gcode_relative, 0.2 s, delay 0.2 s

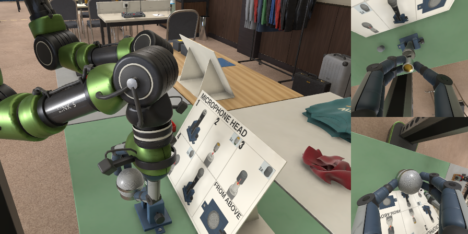R 347 -334 268, -27 47 -84, -40 74 54, 43, tips 0 -32 145, 12 28 146, -12 29 146. L 404 -176 231, -2 4 -100, -23 -97 -3, 14, tips 0 16 145, 12 -16 146, -12 -16 146. Base. Camera 333 -773 632, 19 86 -46, 98 -21 1

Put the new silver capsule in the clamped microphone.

T1 G91 G1 X0.0 Y0.0 Z0.0 A0.0 B0.0 C0.0 S28.5
T2 G91 G1 X0.0 Y0.0 Z0.0 A0.0 B0.0 C0.0 S0.2
